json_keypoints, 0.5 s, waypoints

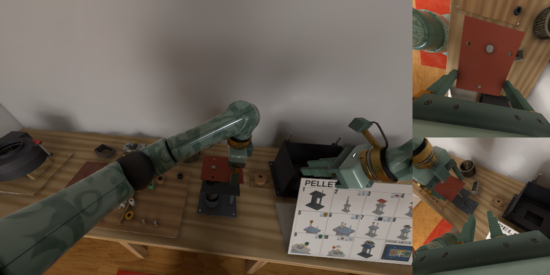R 413 -245 349, 46 45 -76, 70 -71 0, 27. L 458 -47 261, 0 0 -100, 100 0 0, 103. Base. Camera 123 9 698, 73 8 -67, 11 -99 0
{"right": {"points": [357.5, -299.4, 439.9, 396.6, -228.0, 348.6, 429.6, -261.8, 348.6]}, "left": {"points": [457.7, -46.8, 381.4, 519.3, -46.6, 261.4, 395.9, -46.7, 261.5]}, "base": [0.0, 0.0, 0.000]}

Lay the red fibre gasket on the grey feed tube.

{"right": {"points": [357.5, -299.2, 439.9, 396.5, -227.8, 348.6, 429.6, -261.6, 348.6]}, "left": {"points": [456.9, -47.2, 367.2, 517.5, -46.9, 247.2, 396.5, -47.1, 247.1]}}
